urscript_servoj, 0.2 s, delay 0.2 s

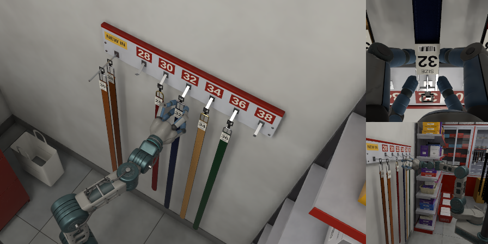R joints -40 34 -6 98 -24 -2 -46, 701 296 1270, 87 50 -1, -35 61 71, 49, tips 0 -32 156, 33 0 157, 0 36 157, -34 0 157. Torso joints 473. Base. Camera 201 -415 2443, 34 46 -82, 87 -49 9
servoj([-0.6904, 0.5920, -0.0984, 1.7153, -0.4252, -0.0367, -0.8026])
rq_move(177)
set_thumb([0.000, -0.032, 0.156])
set_index([0.033, 0.000, 0.157])
set_middle([0.000, 0.036, 0.157])
set_ring([-0.034, 0.000, 0.157])
set_torso([0.473])
set_base([0.000, 0.000, 0.0000])

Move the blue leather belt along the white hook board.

servoj([-0.6984, 0.5773, -0.0465, 1.7060, -0.4042, -0.0786, -0.8187])
rq_move(200)
set_thumb([0.000, -0.012, 0.147])
set_index([-0.001, 0.002, 0.139])
set_middle([0.000, 0.002, 0.141])
set_ring([-0.002, 0.002, 0.141])
set_base([0.000, 0.000, -0.0005])
